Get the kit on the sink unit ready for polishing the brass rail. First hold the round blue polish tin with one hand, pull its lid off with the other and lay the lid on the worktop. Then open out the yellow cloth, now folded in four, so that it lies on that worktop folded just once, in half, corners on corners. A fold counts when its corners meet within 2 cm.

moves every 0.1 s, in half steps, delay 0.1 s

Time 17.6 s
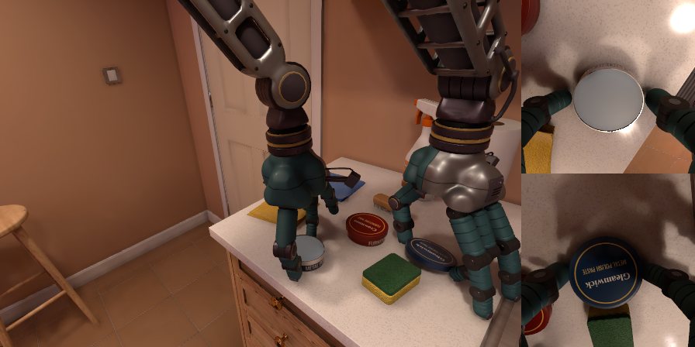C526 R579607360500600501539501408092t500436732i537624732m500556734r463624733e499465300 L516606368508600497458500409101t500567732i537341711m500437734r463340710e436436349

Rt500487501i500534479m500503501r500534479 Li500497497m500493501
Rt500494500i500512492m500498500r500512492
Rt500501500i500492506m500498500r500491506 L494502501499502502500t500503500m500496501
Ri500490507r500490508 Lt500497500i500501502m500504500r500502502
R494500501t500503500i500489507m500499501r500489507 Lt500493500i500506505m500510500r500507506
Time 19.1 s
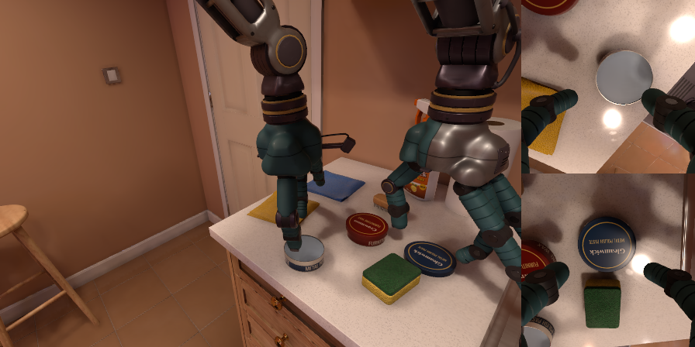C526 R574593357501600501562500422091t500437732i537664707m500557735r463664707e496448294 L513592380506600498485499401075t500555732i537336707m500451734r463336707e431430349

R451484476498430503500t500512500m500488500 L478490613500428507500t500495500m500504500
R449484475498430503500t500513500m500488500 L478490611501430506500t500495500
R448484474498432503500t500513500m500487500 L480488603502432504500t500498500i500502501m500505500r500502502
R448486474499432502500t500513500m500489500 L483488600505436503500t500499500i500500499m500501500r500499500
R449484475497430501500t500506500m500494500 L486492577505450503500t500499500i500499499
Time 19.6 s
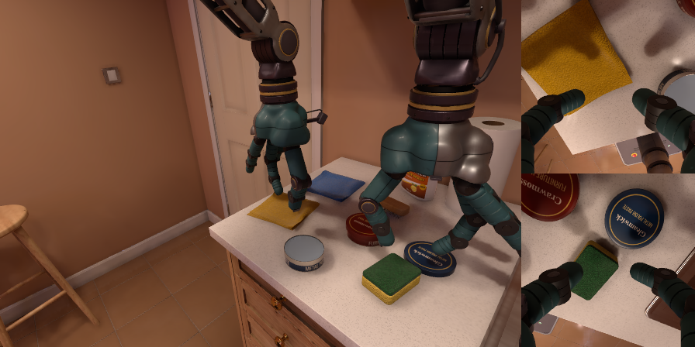C526 R561590351501600501597499475054t500456732i537664707m500538735r463664707e495435284 L509589408501600498548497413060t500546732i537338708m500458734r463337707e434438355

R449486475496430502500t500506500m500497500 L489494551504468501500
R449486475498432503500t500503499i500499500m500496499r500499500 L493496524504486501500
R450486473498432503500i500500499m500499500r500500499
R452486474498436503500t500502500i500501499r500501499
R454486478496440502500t500502500
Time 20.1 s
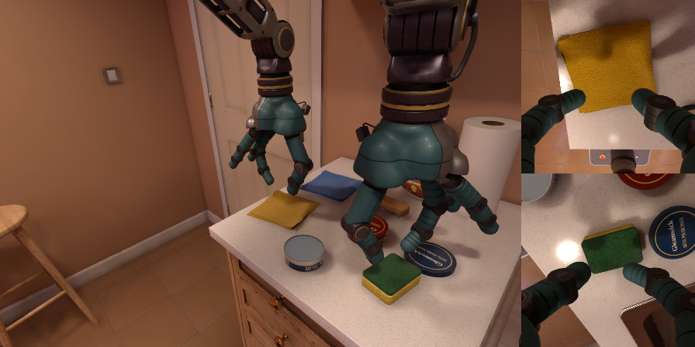C526 R549587345501600501592498539041t500463732i537663707m500532734r463663707e494427274 L507589418500600499566500425060t500546732i537336706m500458734r463335706e435441356

R464490482496454502500 L497498501
R475492490498470503500
R489496495499486502500
R495496497
hold
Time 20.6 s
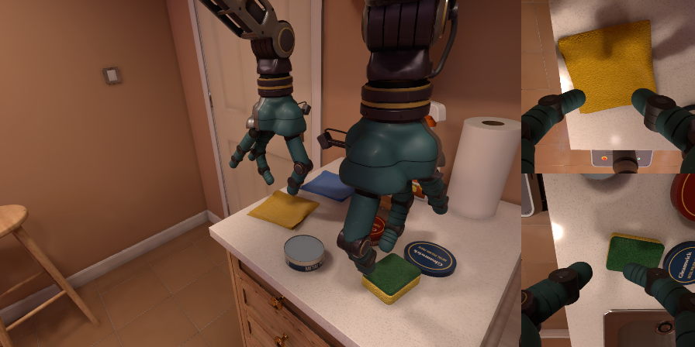C526 R542586342501600501575499566040t500464732i537664706m500532735r463664706e494424270 L507589418500600500565500424060t500546732i537336706m500458734r463335706e436441356

R498496499499502502500
hold
hold
hold
hold
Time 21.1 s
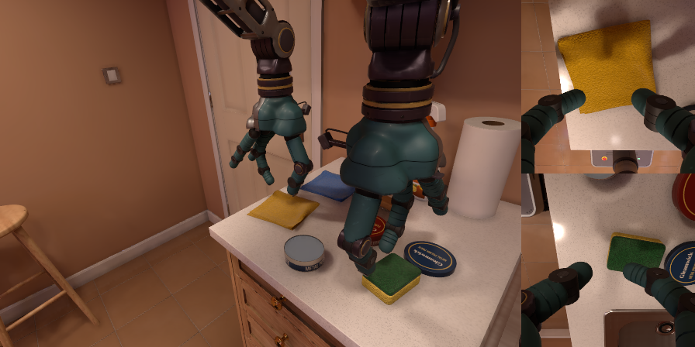C526 R542586341500600500575500566040t500464732i537664706m500532735r463664706e494425271 L507589418500600500565500424060t500546732i537336706m500458734r463335706e436441356

L496496499
R494496501 L494496501
hold
R496496502
L497496501
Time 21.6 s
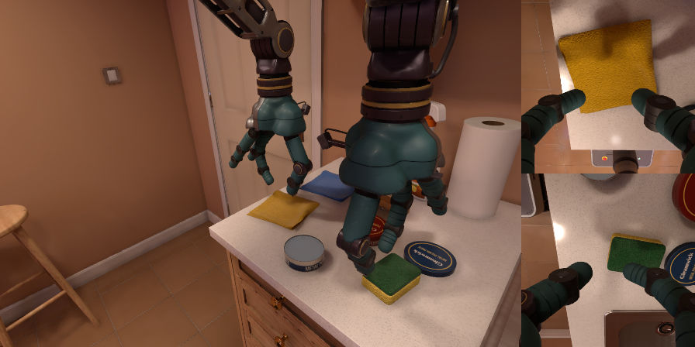C526 R542586342500600500575500566040t500464732i537664706m500532735r463664706e494425271 L507589418500600500565500424060t500546732i537336706m500458734r463335706e435441356

hold
L497506501
L497532501
L497558501500498500500
L498578499
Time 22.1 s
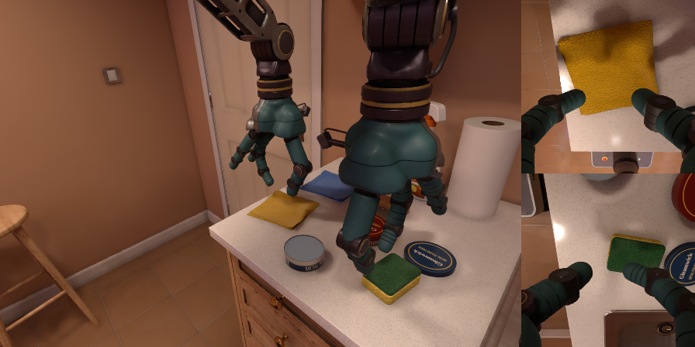C526 R542586342500600500575500566040t500464732i537664706m500532735r463664706e494425271 L507593419499600500565500424060t500546732i537336706m500458734r463335706e437445357

L498572499
Re510512500 L497546498
L496516499502500497500
L494506498
hold
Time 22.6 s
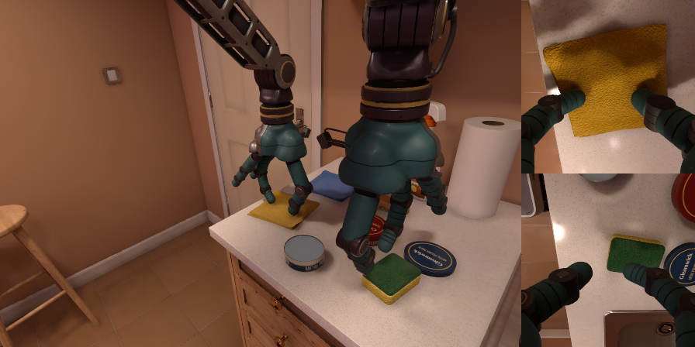C526 R542586342500600500575500566040t500464732i537664706m500532735r463664706e495425270 L507605419500600500566500425059t500545732i537336706m500458734r463335706e439451359

L496506499
Lm500500501
L493504495
L486502488500502500500t500500501m500499501
L478502475500506500500
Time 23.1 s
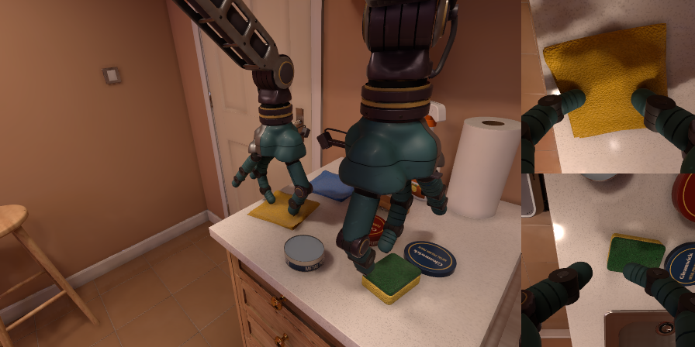C526 R542586342500600500575500566040t500464732i537664706m500532735r463664706e495425270 L507605418501600500566500425059t500545732i537336706m500458734r463335706e439450359

L466502462499510502500
L460502453501512503500m500499501
L457502449501512503500
L457502446499512502500
L456502448499512502500t500501500
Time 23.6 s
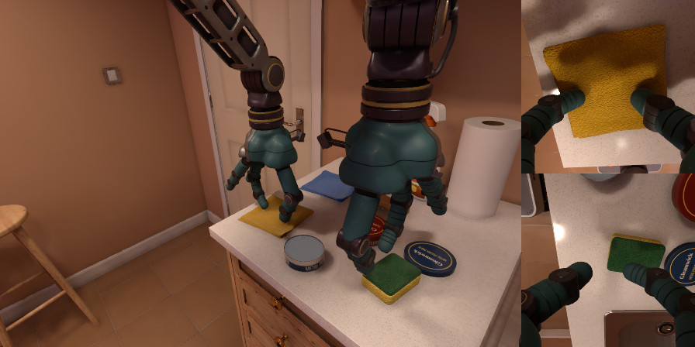C526 R542586342500600500575500566040t500464732i537664706m500532735r463664706e495425270 L499605409501600501559500419059t500545732i537336706m500457735r463335706e435440355

L460502453498512503500
L467502463498510503500t500502500
L477494477498506503500
L486474488
L495450487499498502500t500496500m500505500
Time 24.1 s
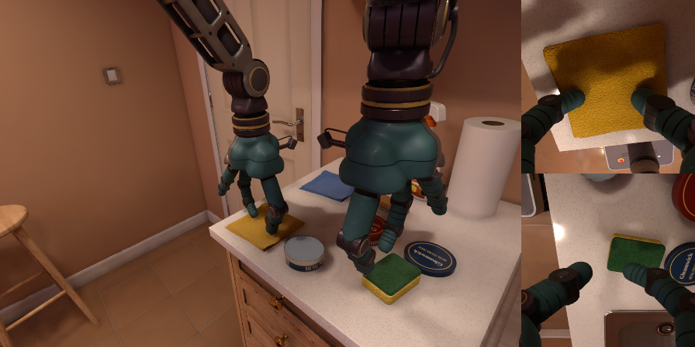C526 R542586342500600500575500566040t500464732i537664706m500532735r463664706e495425270 L492605400501600501552500415061t500546732i537336706m500457735r463335706e433433352

L495432468499494502500t500495500m500506499
L492434437499488502500t500495500m500506499
L491448411499482502500t500495500m500506500
L489466403499480502500t500495500
R498496499 L492478417501484503500t500496499i500502502m500506499r500502501
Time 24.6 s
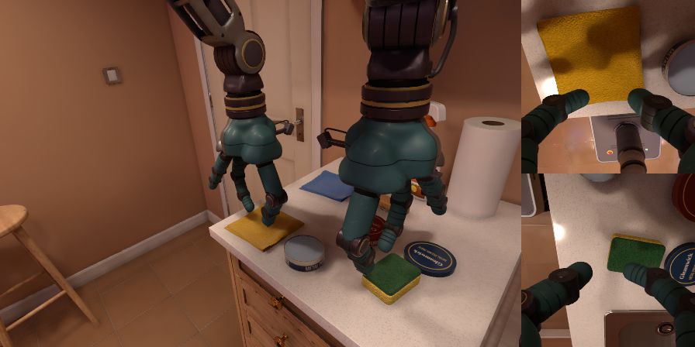C526 R542586342500600500575500566040t500464732i537664706m500532735r463664706e495425270 L491591386501600500561499420047t500540732i537336706m500464735r463335706e428420339

L492484444501490503500t500499500i500499500m500501500r500501500
L496490473499494502500t500499500
hold
R496496502 Li500501500
L497496501r500499500
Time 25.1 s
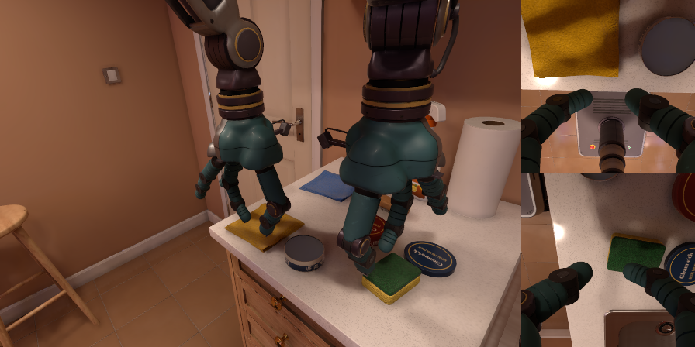C526 R542586342500600500575500566040t500464732i537664706m500532735r463664706e495425270 L490589376500600501567500425042t500537732i537336707m500467735r463336706e429418332

L498500499501502498500t500496500m500504500
L502514501505502493500t500498500i500496496m500504499r500501502
L508532503510502485500t500500501i500494494m500501500r500501501
L511550505516504480500t500499500m500502500
L511558505516504480500t500494498i500496497m500509497r500502501
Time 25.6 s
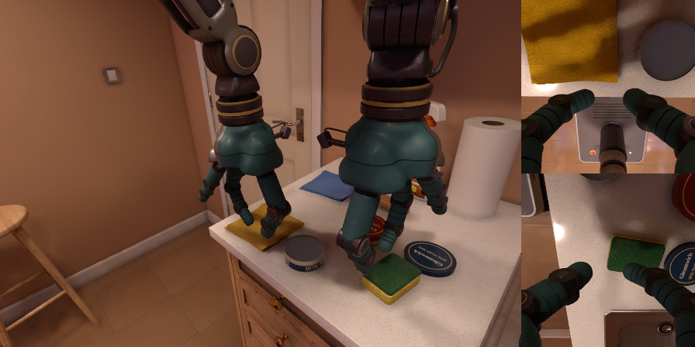C526 R542586342500600500575500566040t500464732i537664706m500532735r463664706e495425270 L492594377507600505565499424037t500535732i537343713m500469734r463337708e430419332

L505560503513502485500t500499500i500493494m500501500r500498498
L502550501t500495499i500495495m500506499r500499499
L497530501t500500501i500495495m500496502r500494494
L497512501501500498500i500495495r500494494
Li500494494m500494502
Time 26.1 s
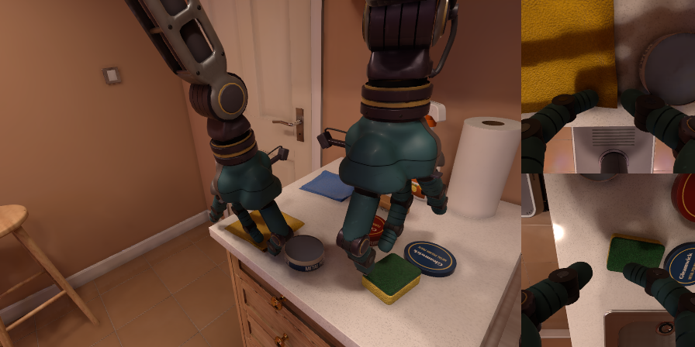C526 R542586342500600500575500566040t500464732i537664706m500532735r463664706e495425270 L494606378515598512564500423027t500531731i537342712m500475733r463341711e434424334

Lt500502501i500494494m500493502r500494494
Li500494494m500493502
Li500494494m500492503r500494494
Lt500497501m500500502r500494495
L493502503m500501502
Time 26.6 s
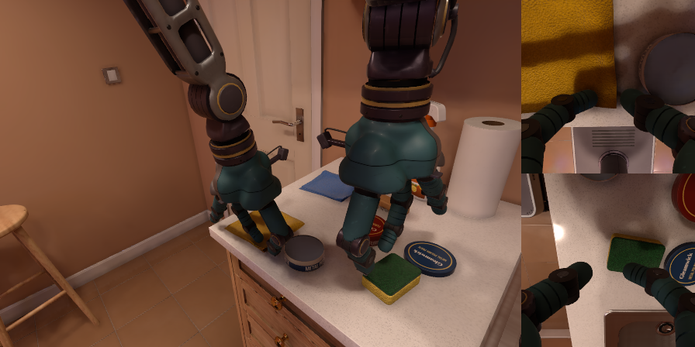C526 R542586342500600500575500566040t500464732i537664706m500532735r463664706e495425270 L494606378516598513564500423028t500531731i537342712m500474733r463342712e433424334

L491498506t500496500i500493494m500502501
L491500506t500495500m500503501
L491500506t500495500m500503501
L491500506t500495500m500502501
L493500507t500495500m500503501
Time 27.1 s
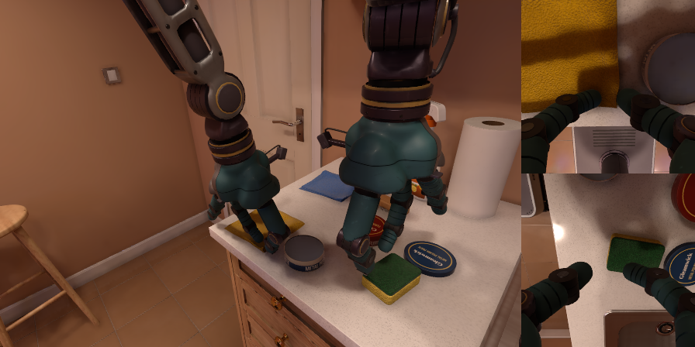C526 R542586342500600500575500566040t500464732i537664706m500532735r463664706e495425270 L493605379516598513564500423016t500525732i537336707m500481734r463337708e433424335

L491500506t500495500m500503501
L491500506t500495500m500503501
L491500506t500495500m500503501
L491500506t500495500m500503501
L491500506t500495500m500503501
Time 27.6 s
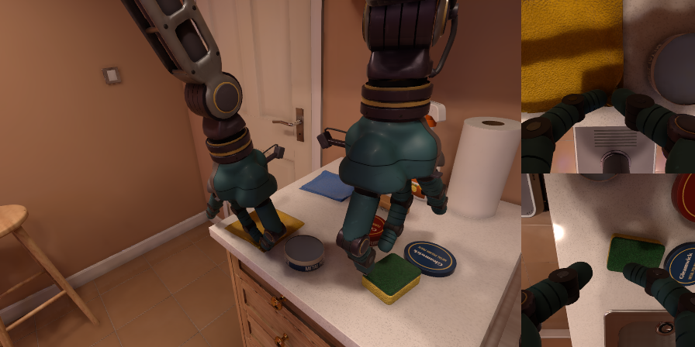C526 R542586342500600500575500566040t500464732i537664706m500532735r463664706e495425270 L492605380516598513564500423002t500518732i537336707m500487734r463337708e432423336

Lt500494500m500504501
Lt500499499m500504500
Lt500496498m500502499
Lt500491496i500503502m500510496r500502501
Lt500485495i500508507m500516493r500507506
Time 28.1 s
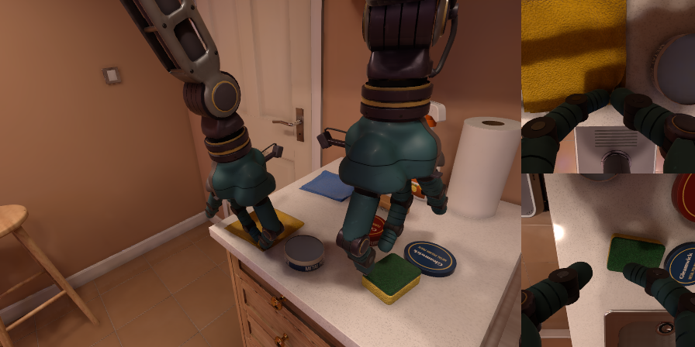C526 R542586342500600500575500566040t500464732i537664706m500532735r463664706e495425270 L492605381516598513564500423000t500518733i537336707m500490734r463337708e432423337

Lt500483493i500510508m500521490r500510509
Li500510508r500509507
Li500510508r500508506
Li500510507r500508505
L496496502i500511507r500506504
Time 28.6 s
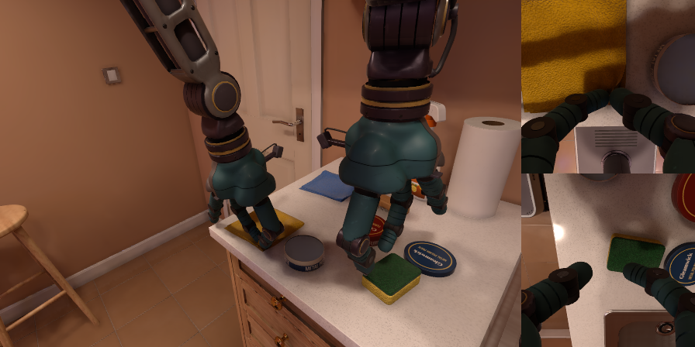C526 R542586342500600500575500566040t500464732i537664706m500532735r463664706e495425270 L492605381516598513564500423000t500517733i537350719m500489734r463353721e432423337

L498480503i500509506r500505503
L499464504i500510506r500507504
L501454506i500508505
R497496498 L499462504i500505502r500506503
L499478502i500503501r500506503
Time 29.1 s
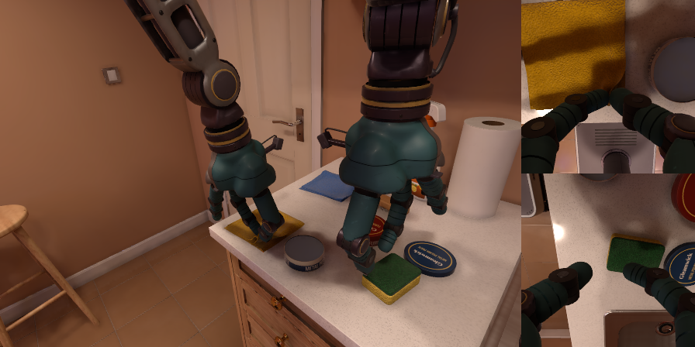C526 R542586342500600500575500566040t500464732i537664706m500532735r463664706e495425270 L492599382516598513564500423000t500517733i537366728m500489734r463363727e429419335

Li500503501r500506503
Li500505502r500506503
Li500506502
Li500506502r500504501
L497496501r500503501
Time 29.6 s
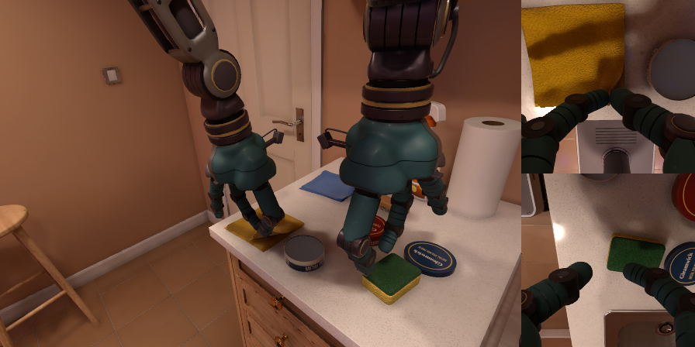C526 R542586342500600500575500566040t500464732i537664706m500532735r463664706e495425270 L492597382515598513564500423000t500517733i537373731m500489734r463371731e429419334

L503488507500508500500r500503501
L510478514499516502500r500502501
L524458529496532502500
R496496502 L536442539494546505500
R487498508 L548436554494556505500
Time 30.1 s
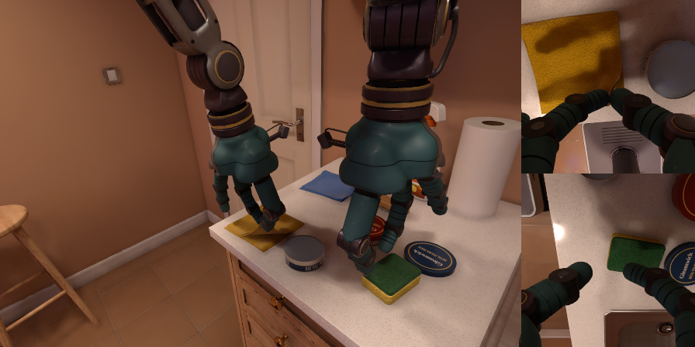C526 R542586342500600500575500566040t500464732i537664706m500532735r463664706e495425270 L496592386516598509550500414000t500517733i537376732m500489734r463375732e424417342

R473500515 L555440562492560504500
R450506531500498500500 L560454568492562502500
R431508545500496500500 L566466574491564499500
R414510555 L571484573491562496500
R407512558498496499500 L576500574493560493500
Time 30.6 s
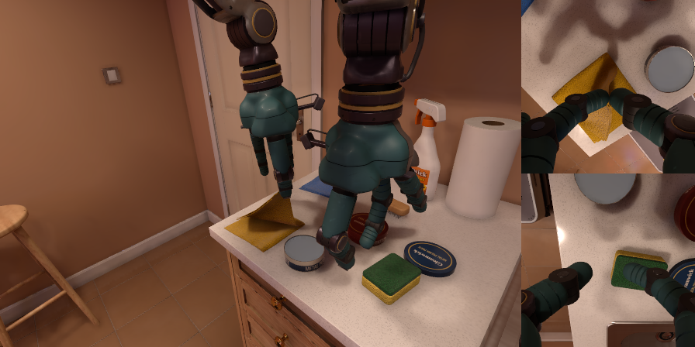C526 R531588349500600501575499567040t500464732i537664706m500532735r463664706e490424277 L512580402512599495497496400000t500517733i537376732m500489734r463375732e422429364

R406512559 L574518565494554491500
R410510557499496502500 L570528557494548491500
R413510557 L556526543497538491500
R408512556502496501500 L539520529498526492500
R409510554502496501500 L520510514500512493500
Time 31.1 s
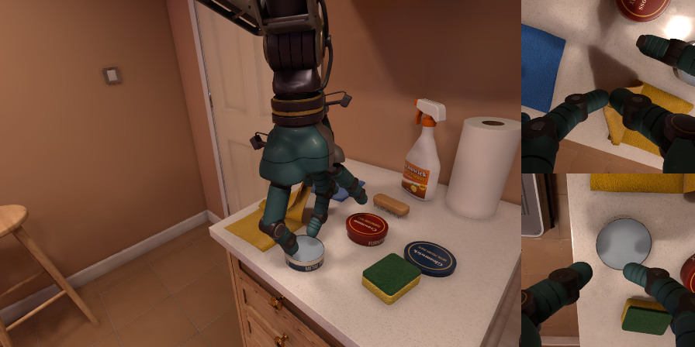C526 R508592364500600500573500568040t500464732i537664707m500532735r463664706e480424291 L529584416511598484454490412000t500517733i537376732m500489734r463375732e429458377

R413508552500496500500
R434508540500496500500
R456504526
R480502511
R493498503 L501496498501500498500
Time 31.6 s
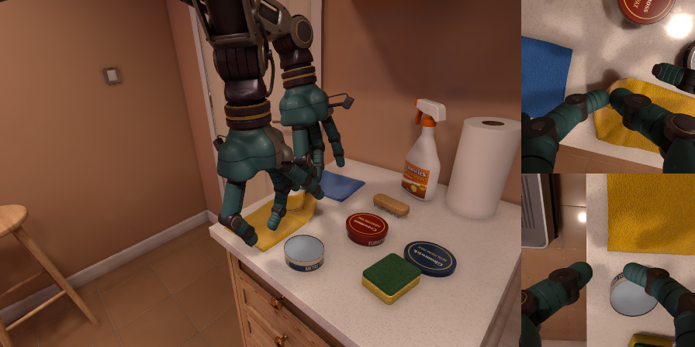C526 R491594375501600499571500571040t500464732i537664707m500532735r463664706e473425300 L530585418513598483451491413000t500517733i537376732m500489734r463375732e429459378

L499496497
hold
hold
hold
L499496497
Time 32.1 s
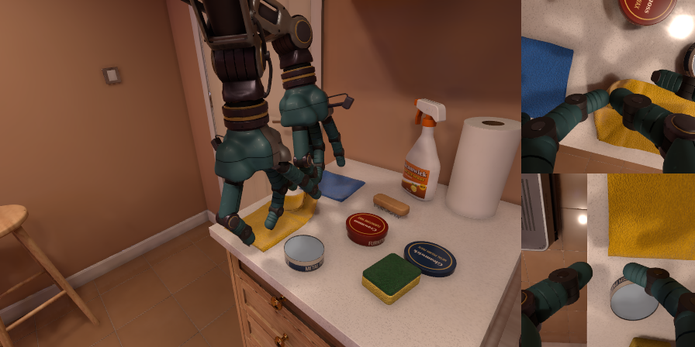C526 R491594375501600500571500571040t500464732i537664707m500532735r463664706e473425300 L531585417513598483451492413000t500517733i537376732m500489734r463375732e429458378

R501496496 L501496496
hold
hold
hold
R511512522
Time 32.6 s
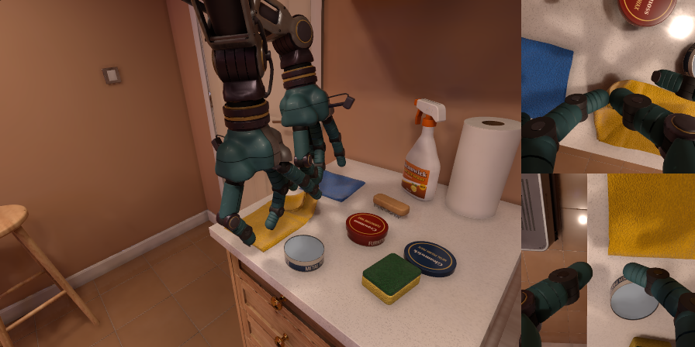C526 R491594375501600500571500571040t500464732i537664707m500532735r463664706e474425300 L531585417513598483451492413000t500517733i537376732m500489734r463375732e429458378

R523528545502500501500e527560531
R527550552
R522560542
R510548524
R503526507
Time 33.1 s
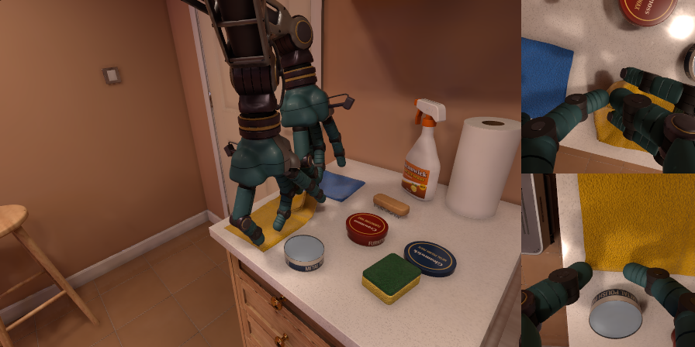C526 R496605385499600499571502571040t500465732i537664707m500532735r463664706e478440308 L531586417514598484451492413000t500517733i537376732m500489734r463375732e429458378

R499506497504500498500
hold
R499508497m500501500
hold
Rm500502501
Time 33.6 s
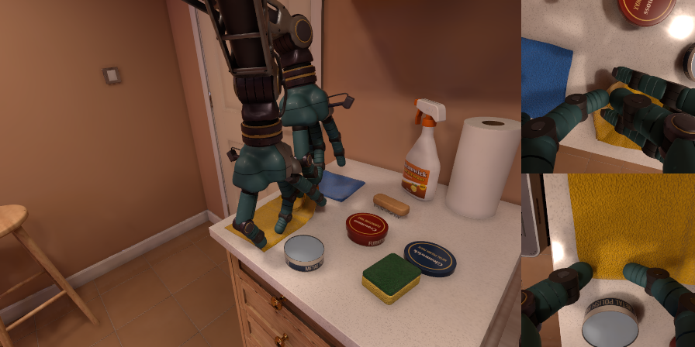C526 R496606386499600500571501571039t500465731i537664707m500532734r463664706e478440308 L531585417514598484451492413000t500517733i537376732m500489734r463375732e429458378

Rt500504500m500496500
hold
Rm500496500
Rt500499501m500496501
Rm500496501
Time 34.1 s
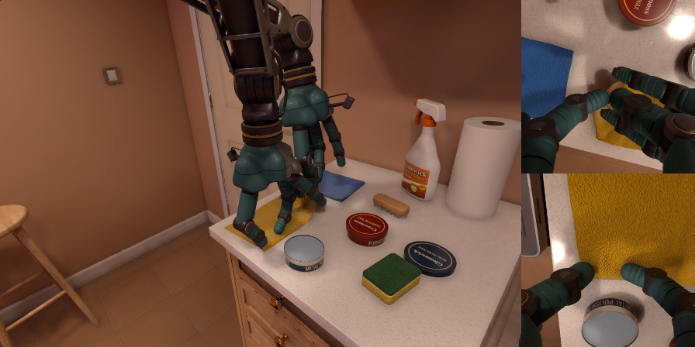C526 R496606386499600500571501571032t500467731i537664707m500528734r463664706e478440308 L531585417513598483451492413000t500517733i537376732m500489734r463375732e429458378

Rm500496500
Rm500495500
Rm500495500
Rm500495500
Rm500495500
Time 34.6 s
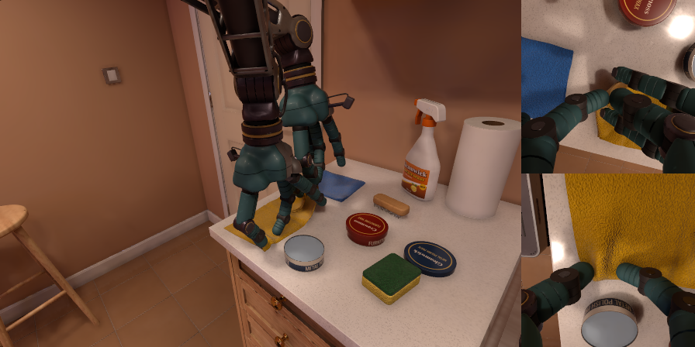C526 R496606386499600500571501571027t500467732i537664707m500522735r463664706e478440308 L531585417513598483451492413000t500517733i537376732m500489734r463375732e429458378

Rm500495500
Rm500495500
Rm500495500
Rm500495500
Rm500495500
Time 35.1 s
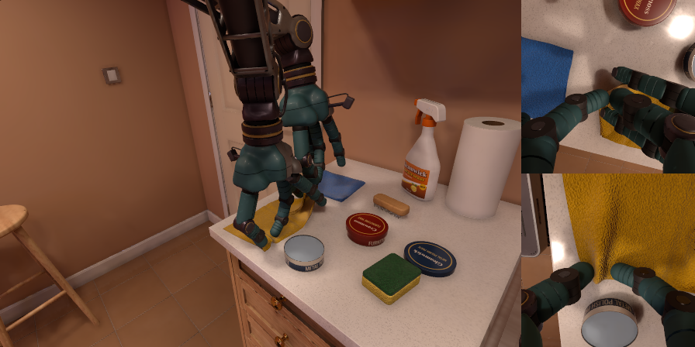C526 R496606386499600500571501571020t500467732i537664707m500515734r463664706e478440308 L531585417513598483451492413000t500517733i537376732m500489734r463375732e429458378

Rm500495500
Rm500495500
Rm500495500
Rt500502500m500498499
Rt500507498i500494505m500491495r500493506
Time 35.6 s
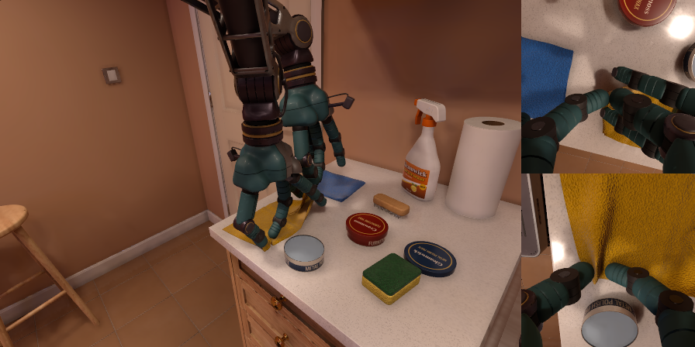C526 R496606386499600500571501571012t500467732i537664707m500507734r463664706e478440308 L531585417513598483451492413000t500517733i537376732m500489734r463375732e429458378

Rt500512496i500490508m500485492r500490508
Rt500513496i500490508m500484492r500490508
R499504497i500490508m500489495r500490508
Rt500509498i500490507r500490507
Ri500489507r500489507
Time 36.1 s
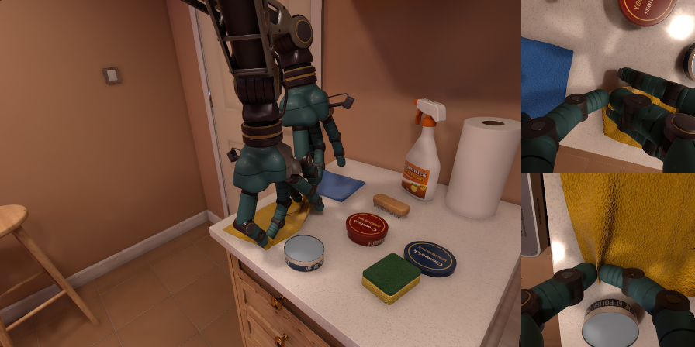C526 R496607386499600500571501571000t500472730i537651717m500500730r463651717e478440308 L531585417513598483451492413000t500517733i537376732m500489734r463375732e429458378

Ri500489507r500489507
Ri500489507m500488495r500489506
Rt500509497i500489506r500489506
Ri500489506r500489506
R499500497t500510497i500491504r500490505
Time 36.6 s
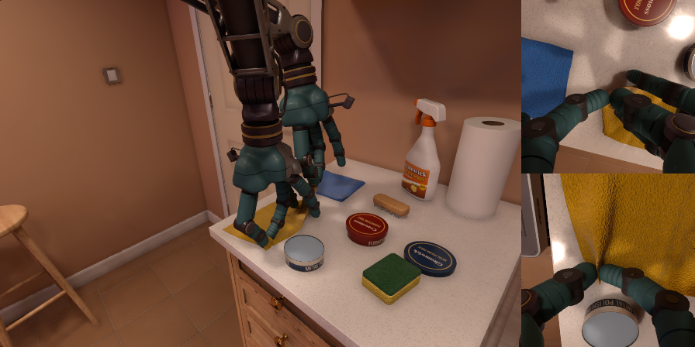C526 R496607386499600500571501571000t500472730i537633728m500500731r463633728e478440308 L531585417513598483451492413000t500517733i537376732m500489734r463375732e429458378

R498484499i500492503r500492504
R498468499
R496454499i500498501m500488494
R496454499
R496470499m500487494
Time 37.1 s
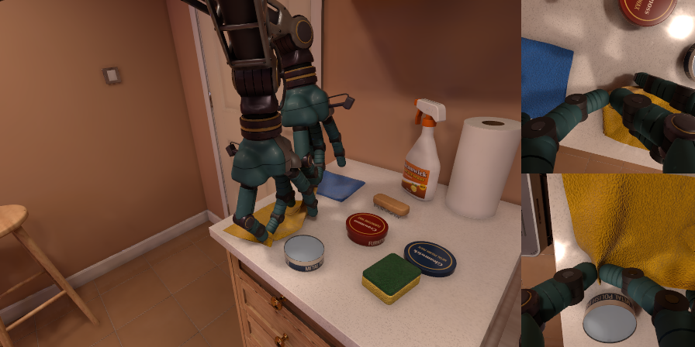C526 R496600386500600501571500570000t500472731i537624732m500500731r463624732e477435305 L531585417513598483451492413000t500517733i537376732m500489734r463375732e429458378

hold
hold
Rt500511497
hold
hold
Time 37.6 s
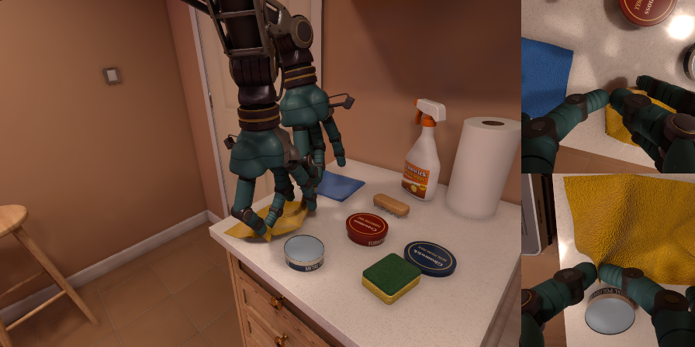C526 R496599386500600500571500571000t500472731i537624732m500500731r463624732e477435305 L531585417513598483451492413000t500517733i537376732m500489734r463375732e429458378

R499496497501500498500 L498492499499506497500
R499496497503500495500t500511496m500486493 L497488501497516493500
R498496496508502491500 L494482505496528488500
R493494495511502488500 L490476508495540482500
R492492494512502486500 L489472509496546478500
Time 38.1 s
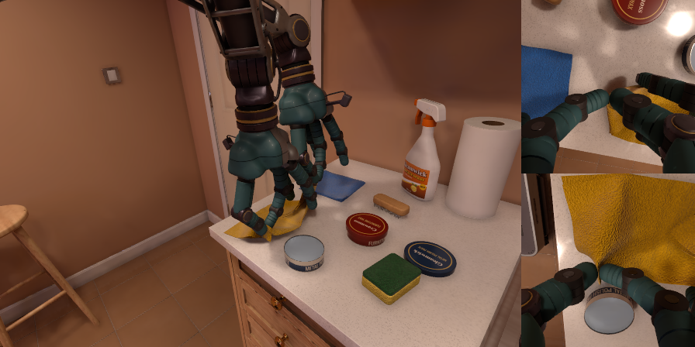C526 R496598386503600503571496570000t500472731i537624732m500500732r463624732e475432305 L531584418516597481441493419000t500517733i537376732m500489734r463375732e427458381

R491490499512504486500 L488472511495550475500
R489484505510504490500 L487474515500550476500
R484476513506502492500 L484476523503550475500
R476466525503502495500 L480480525507550478500
R470458530502502497500 L474484531511552481500
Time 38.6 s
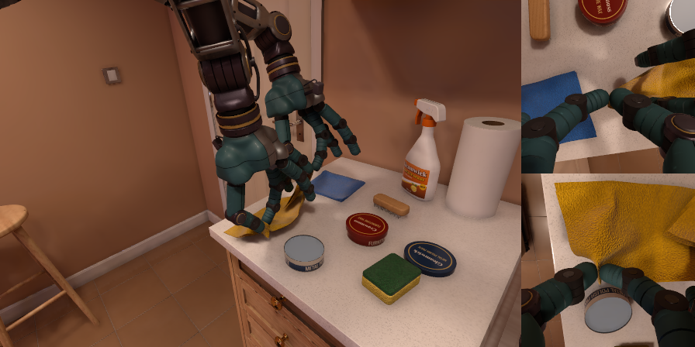C526 R493595388514598513572481567000t500472731i537624732m500500732r463624732e462423307 L528577423525592470410511458000t500516733i537376732m500489734r463375732e415459392

R466454535 L474484531512552482500
R466454535 L473484532512552482500
R468454536500502500500 L476484532514550483500
R468454536 L476484532514550483500
R469454535 L474484531514552483500
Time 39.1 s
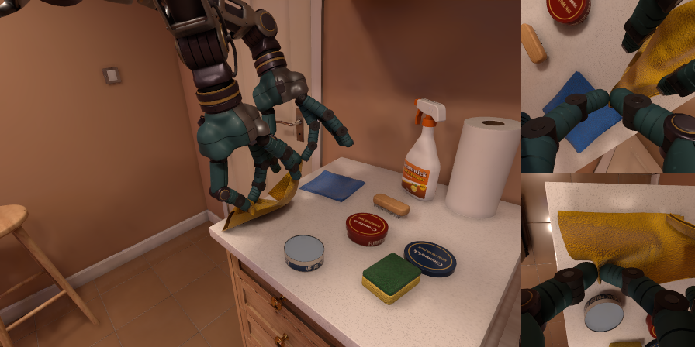C526 R485584398515598513573480565000t500472731i537624732m500500732r463624732e455419308 L521574432526592469405529506000t500516733i537376732m500489734r463375732e409462398

R467454533 L473484532514552483500
R468454536 L475486534514550483500
R466454535501502498500 L476486532514550483500
R470456533e489502509 L475486529514548483500
R474460528e494504508 L478486526513542485500m500521491
